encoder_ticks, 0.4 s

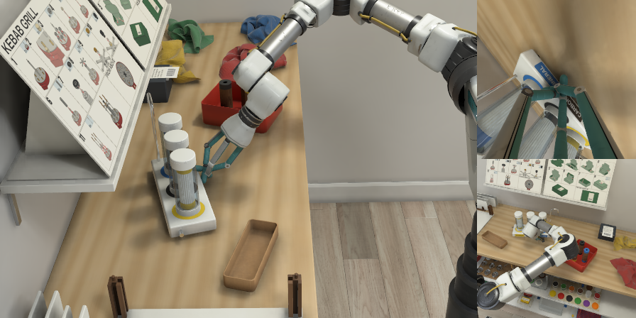R joints 119 42 -122 102 -115 48 127, 708 -153 22, 63 7 -77, -48 82 -32, 39, tips 0 20 189, -16 -21 186, 31 -2 184. Torso joints 270. Base. Camera 471 1330 1042, 8 -84 -54, -100 -6 -5
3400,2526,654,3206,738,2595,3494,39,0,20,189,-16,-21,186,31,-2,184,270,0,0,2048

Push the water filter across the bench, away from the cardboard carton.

3396,2526,654,3202,735,2591,3494,17,0,-3,200,2,1,200,-3,2,200,269,0,0,2048
